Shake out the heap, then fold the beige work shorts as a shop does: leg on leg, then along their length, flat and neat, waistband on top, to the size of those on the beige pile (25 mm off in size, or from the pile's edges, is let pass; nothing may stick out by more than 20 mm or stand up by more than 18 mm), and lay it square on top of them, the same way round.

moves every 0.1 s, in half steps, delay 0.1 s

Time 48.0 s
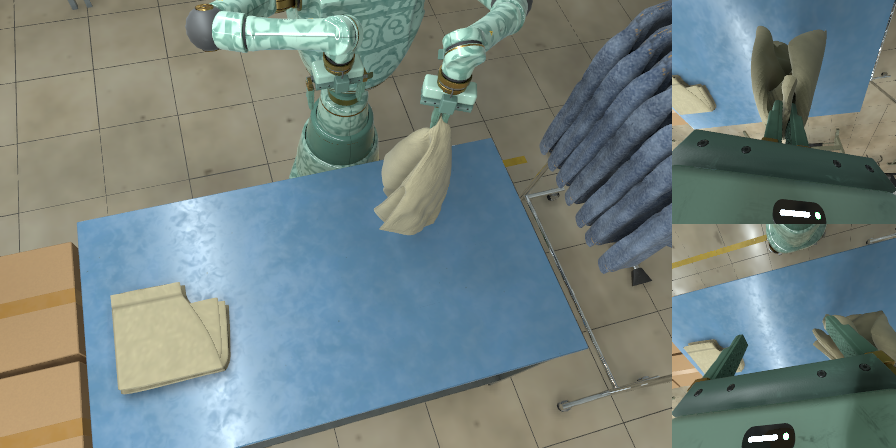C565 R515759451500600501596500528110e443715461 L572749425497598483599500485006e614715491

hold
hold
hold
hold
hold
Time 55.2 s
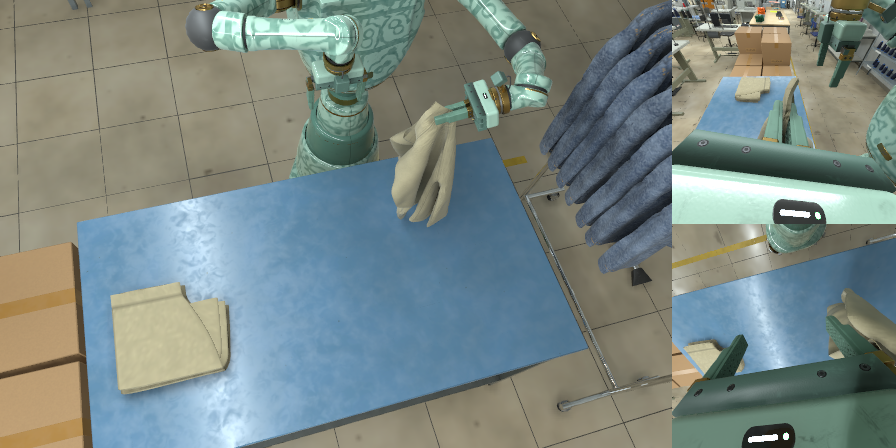C565 R515759451500600501596500528110e443715461 L570745429406529482487517598006e639761502

L502496501511486513500
L502496501511488511500
L502498501509488511500
L499498502507490510500
L502496501506490508500
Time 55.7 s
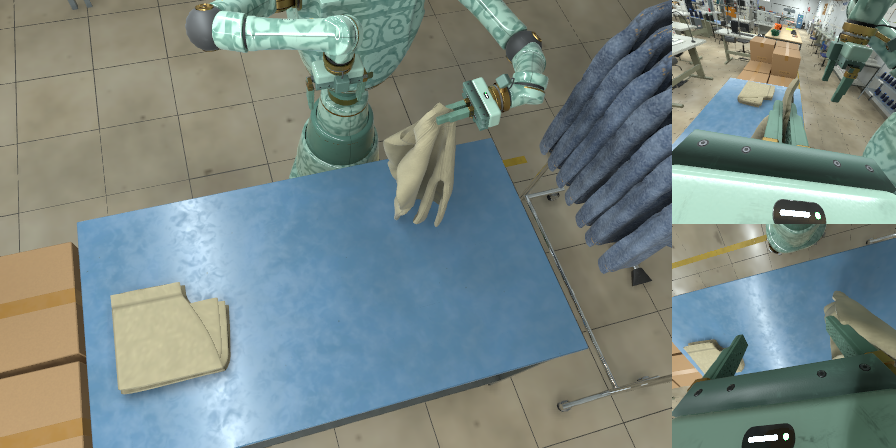C565 R515759451500600501596500528110e443715461 L570744429406521473473506596006e642765506

L502496501506492508500
hold
L499498502501498502500
hold
hold
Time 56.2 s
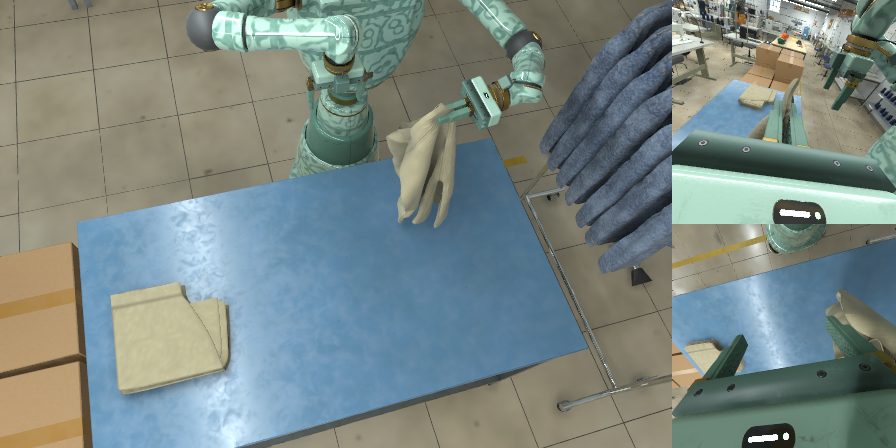C565 R515759451500600501596500528110e443715461 L571744429407517468468500595006e644767508

hold
hold
hold
L498496501
hold
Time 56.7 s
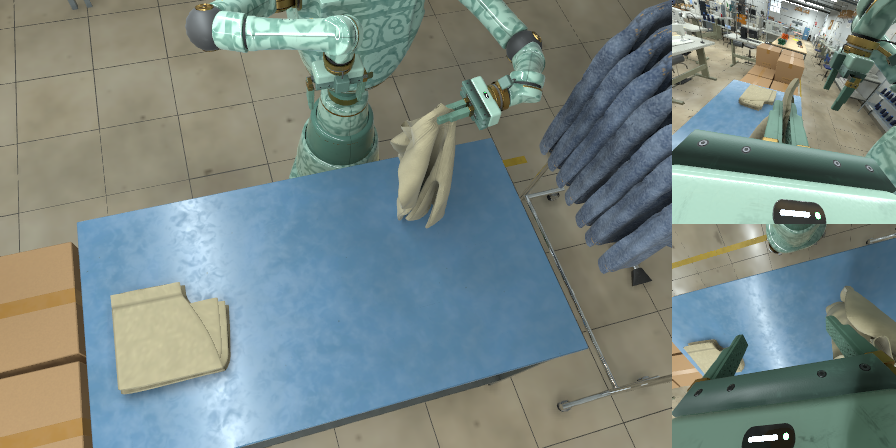C565 R515759451500600501596500528110e443715461 L571744429407517468467500595006e644767508

hold
hold
E500499
E500484
E500457
